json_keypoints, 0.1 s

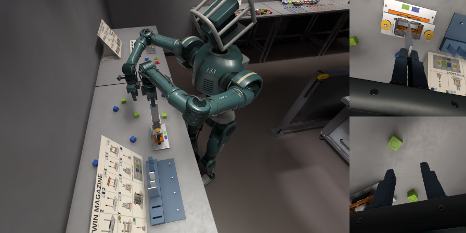R 418 -299 169, -1 0 -100, -57 -82 1, 40. L 398 -39 303, -1 0 -100, 35 94 0, 4. Base. Camera 626 581 919, -34 -58 -74, -86 51 -1
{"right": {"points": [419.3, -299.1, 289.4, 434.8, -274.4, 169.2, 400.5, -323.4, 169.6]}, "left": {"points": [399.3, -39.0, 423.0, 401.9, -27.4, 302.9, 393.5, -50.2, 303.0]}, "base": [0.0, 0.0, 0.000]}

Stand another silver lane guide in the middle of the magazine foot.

{"left": {"points": [398.9, -38.1, 418.0, 400.9, -28.3, 297.9, 393.9, -47.4, 298.0]}, "base": [-0.2, 0.1, 0.000]}
